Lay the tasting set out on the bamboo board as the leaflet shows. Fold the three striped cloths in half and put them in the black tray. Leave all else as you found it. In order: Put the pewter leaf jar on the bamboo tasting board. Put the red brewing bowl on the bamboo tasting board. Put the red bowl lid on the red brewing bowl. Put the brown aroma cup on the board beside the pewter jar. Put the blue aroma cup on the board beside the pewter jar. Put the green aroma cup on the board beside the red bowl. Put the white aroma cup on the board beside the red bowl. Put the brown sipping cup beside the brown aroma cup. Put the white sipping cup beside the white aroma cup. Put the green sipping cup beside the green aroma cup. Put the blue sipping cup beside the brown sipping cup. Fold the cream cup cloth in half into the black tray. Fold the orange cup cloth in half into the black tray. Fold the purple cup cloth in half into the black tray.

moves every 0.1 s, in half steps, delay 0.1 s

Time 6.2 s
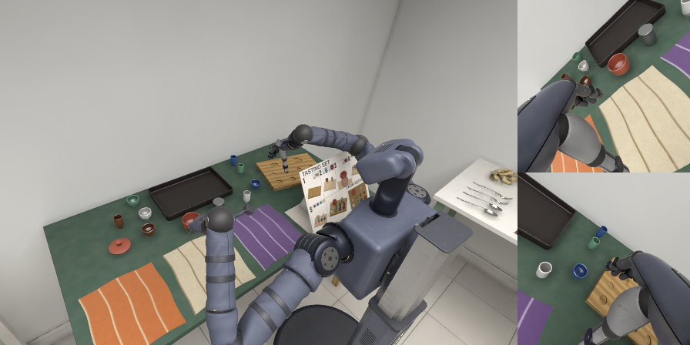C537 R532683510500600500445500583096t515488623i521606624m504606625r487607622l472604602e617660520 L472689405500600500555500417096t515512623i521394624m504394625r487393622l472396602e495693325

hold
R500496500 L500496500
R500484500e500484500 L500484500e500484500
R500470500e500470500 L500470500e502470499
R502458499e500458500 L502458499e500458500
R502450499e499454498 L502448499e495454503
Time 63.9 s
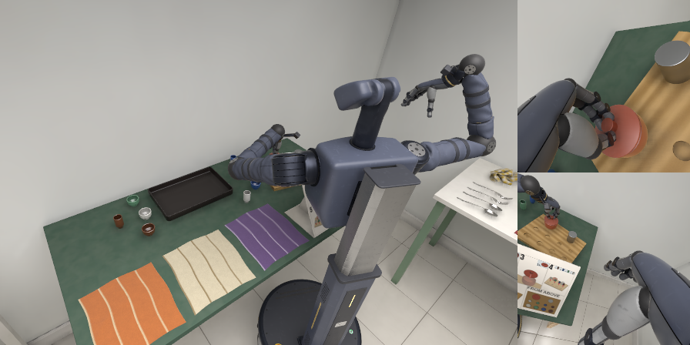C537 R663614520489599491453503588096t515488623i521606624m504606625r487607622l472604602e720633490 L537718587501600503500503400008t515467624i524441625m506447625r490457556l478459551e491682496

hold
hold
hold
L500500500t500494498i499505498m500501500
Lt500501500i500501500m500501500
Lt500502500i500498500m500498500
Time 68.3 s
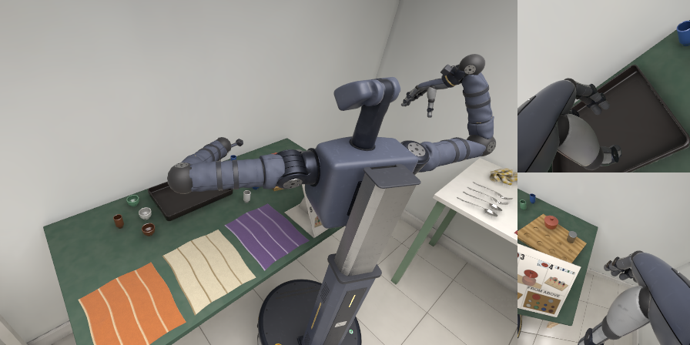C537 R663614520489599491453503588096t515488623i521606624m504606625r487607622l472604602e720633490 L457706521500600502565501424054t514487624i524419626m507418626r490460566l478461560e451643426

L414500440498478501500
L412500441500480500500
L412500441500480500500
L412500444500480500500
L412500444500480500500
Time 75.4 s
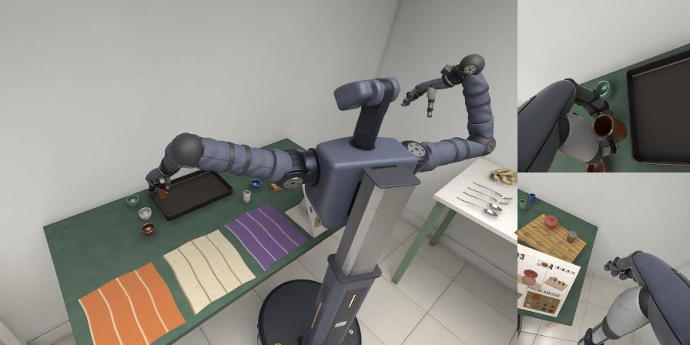C537 R663614520489599491453503588096t515488623i521606624m504606625r487607622l472604602e720633490 L414706486499600500586501450027t515477624i524435626m506435625r490457556l478458551e459610413

L593502546499522498500
L594500548502522499500
L596500546502522499500
L595500545500524500500
L593500546499524498500
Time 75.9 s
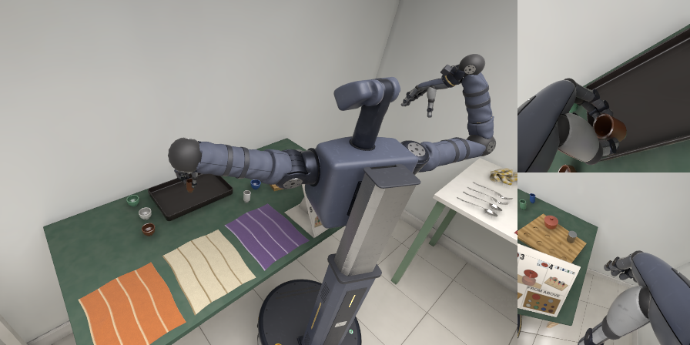C537 R663614520489599491453503588096t515488623i521606624m504606625r487607622l472604602e720633490 L440706499500600500574500433027t515477624i524435626m506435625r490457556l478458551e458613413

L593500546499522498500
L596502546500522500500
L596502546500522500500
L593500546502522499500
L592500547502522499500
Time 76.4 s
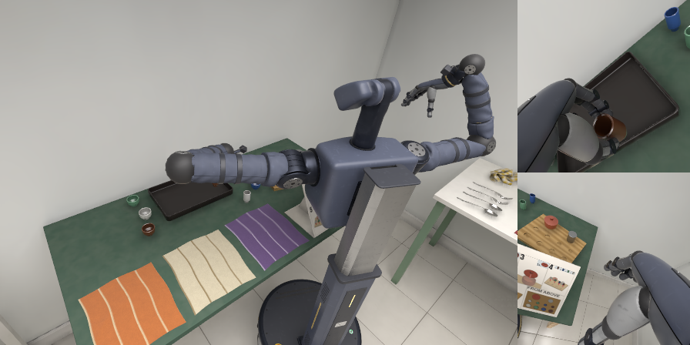C537 R663614520489599491453503588096t515488623i521606624m504606625r487607622l472604602e720633490 L466706512500600500558500418027t515477624i524435626m506435625r490457556l478458551e453628419

L593500549500522500500
L594500550500522500500
L592498551500524500500
L592500551500524500500e522598584
L593500553500522500500t501488497m500504499e530586591
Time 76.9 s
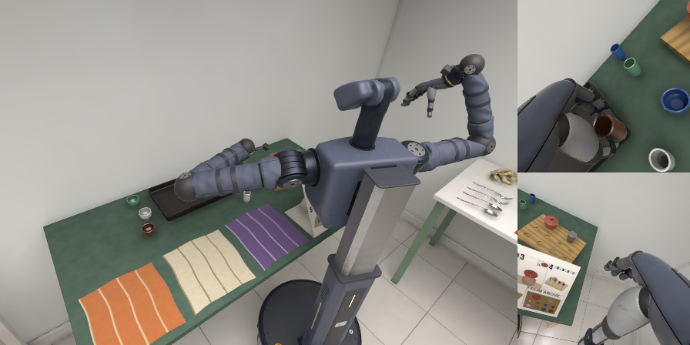C537 R663613520489599491453503588096t515488623i521606624m504606625r487607622l472604602e720633490 L492706525500600500539500408027t515477624i524435626m506435625r490457556l478458551e452659435

L592500554500522500500e536574594
L590500555500522500500e540560591
L588500556500522500500
L588500556502522499500
L588500556502522499500
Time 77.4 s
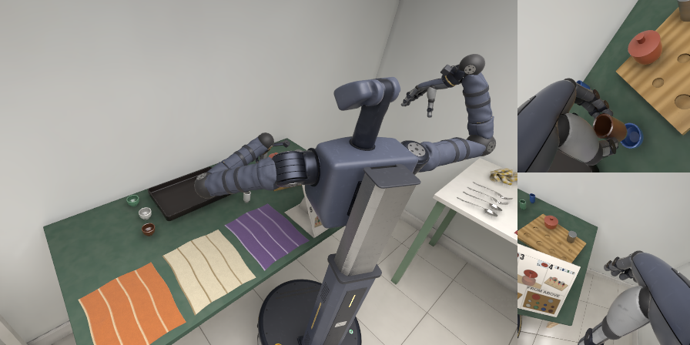C537 R663614520489599491453503588096t515488623i521606624m504606625r487607622l472604602e720633490 L517706541500600500518500402027t514477624i524435626m506435626r490457556l478458551e463678460

L588498556500522500500
L587498558500522500500
L587500558502522499500
L587500558502522499500
L587498558502522499500
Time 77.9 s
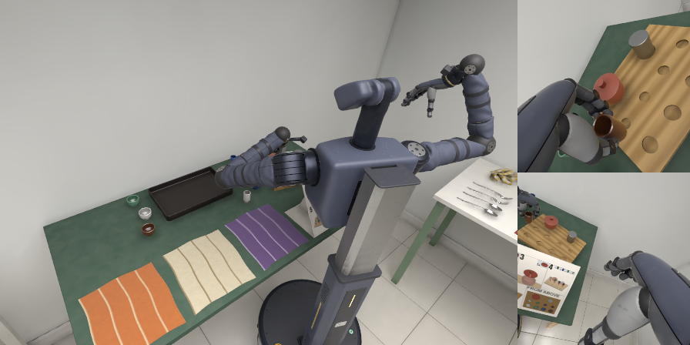C537 R664614520489599491453503588096t515488623i521606624m504606625r487607622l472604602e720633490 L541706557500600500497500400027t514477624i524435626m506435626r490457556l478458551e479684483

L588498556502522499500e562490564
L589500558502522499500
L587500558500522500500
L587500558500522500500
L587502558502522499500
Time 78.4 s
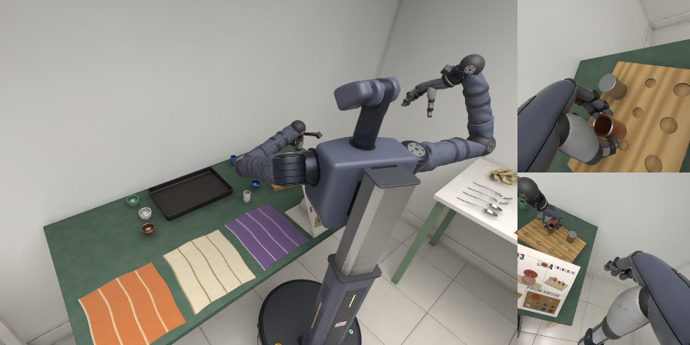C537 R664614520489599491453503588096t515488623i521606624m504606625r487607622l472604602e720633490 L566706573499600499476499403027t514477624i524435626m506435626r490457556l478458551e497682500

L587508558502522499500
L579512553502520499500
L548508533502512499500
hold
hold
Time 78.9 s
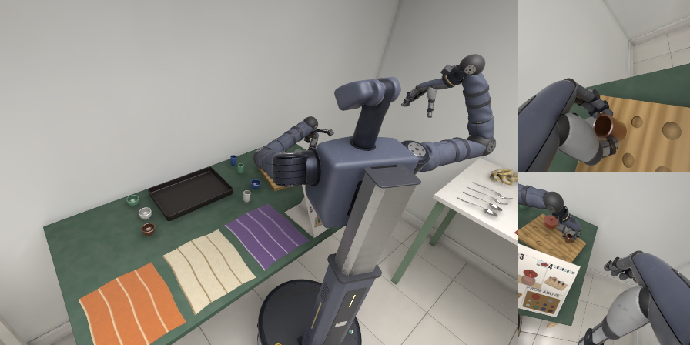C537 R664614520489599491453503588096t515488623i521606624m504606625r487607622l472604602e720633490 L584708585499600500460499408027t514477624i524435626m506435626r490457556l478458551e516677510

hold
hold
hold
L501502502
L501502502
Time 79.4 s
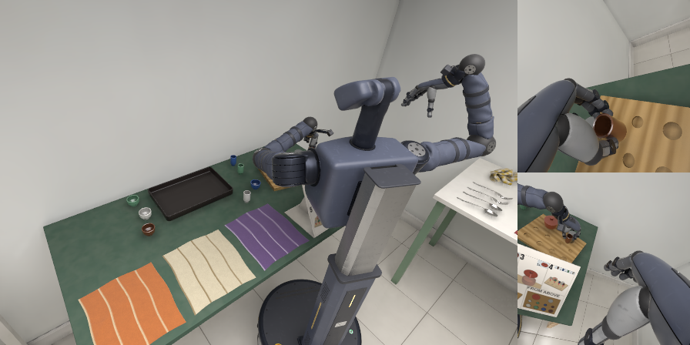C537 R664614520489599491453503588096t515488623i521606624m504606625r487607622l472604602e720633490 L584708585499600500460500408027t514477624i524435626m506435626r490457556l478458551e516677510

hold
hold
Lt502489498
hold
L513512508500504500500
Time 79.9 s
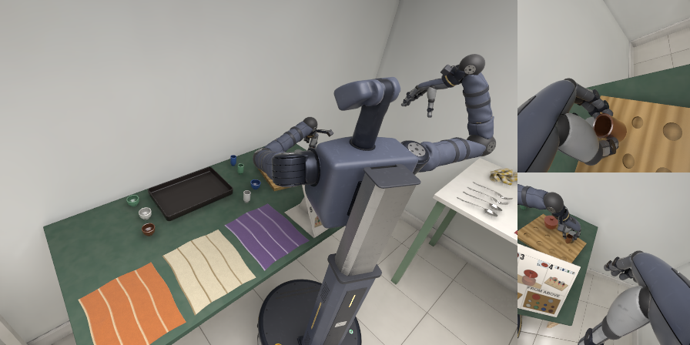C537 R664614520489599491453503588096t515488623i521606624m504606625r487607622l472604602e720633490 L584708585500600500460500408027t515477624i524435626m506435626r490457556l478458551e516677510

L537538523500510500500e536494510
L540556524500510500500e532488512
L519560514e515498504
L502552503e504510495
L499538498e499508496
